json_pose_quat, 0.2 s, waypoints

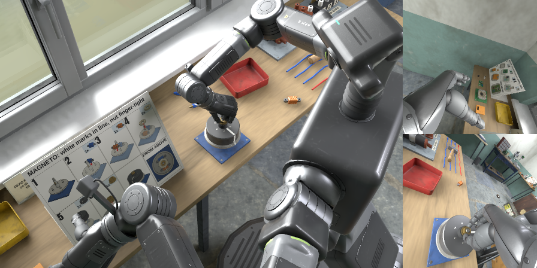R 364 -166 126, 0 0 -100, -74 -67 0, 7, tips 14 31 124, 15 61 125, 7 45 63, -10 42 56, -22 42 51. L 376 479 461, 76 -1 -65, 11 -98 14, 96, tips 15 12 123, 21 -106 124, 4 -106 125, -13 -107 122, -28 -104 102. Base. Camera -7 601 1237, 30 -50 -81, -87 -49 -2
{"right": {"position": [0.364, -0.166, 0.126], "rotation": [0.001, 0.914, -0.406, 0.002], "gripper": 0.007, "thumb": [0.014, 0.031, 0.124], "index": [0.015, 0.061, 0.125], "middle": [0.007, 0.045, 0.063], "ring": [-0.010, 0.042, 0.056], "little": [-0.022, 0.042, 0.051]}, "left": {"position": [0.376, 0.479, 0.461], "rotation": [0.041, 0.905, 0.082, 0.415], "gripper": 0.096, "thumb": [0.015, 0.012, 0.123], "index": [0.021, -0.106, 0.124], "middle": [0.004, -0.106, 0.125], "ring": [-0.013, -0.107, 0.122], "little": [-0.028, -0.104, 0.102]}, "base": [0.000, 0.000, 0.000]}

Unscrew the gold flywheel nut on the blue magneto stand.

{"right": {"rotation": [-0.002, 0.846, -0.533, -0.001], "gripper": 0.008, "thumb": [0.015, 0.030, 0.124], "index": [0.015, 0.062, 0.125], "little": [-0.021, 0.041, 0.051]}, "left": {"position": [0.376, 0.479, 0.462]}}
